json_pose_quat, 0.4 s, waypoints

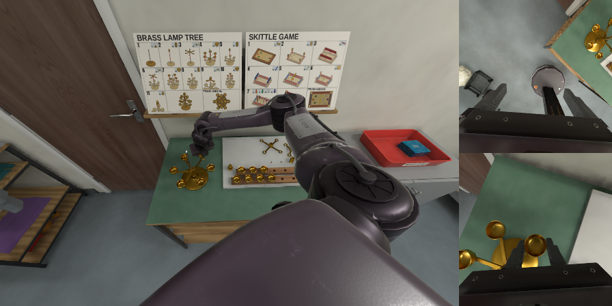R 620 -260 121, 40 -7 -91, -20 -98 -1, 40. L 416 232 502, 0 0 -100, 0 -100 0, 110. Base. Head -39 50. Camera 117 -48 752, 50 -40 -77, -62 -78 0
{"right": {"position": [0.620, -0.260, 0.121], "rotation": [0.018, 0.974, -0.097, 0.206], "gripper": 0.040}, "left": {"position": [0.416, 0.232, 0.502], "rotation": [0.000, -1.000, 0.000, 0.001], "gripper": 0.110}, "base": [0.000, 0.000, 0.000], "head": [-0.674, 0.872]}

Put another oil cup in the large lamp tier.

{"right": {"position": [0.619, -0.261, 0.109], "gripper": 0.030}, "left": {"rotation": [0.001, -1.000, 0.000, 0.001]}}
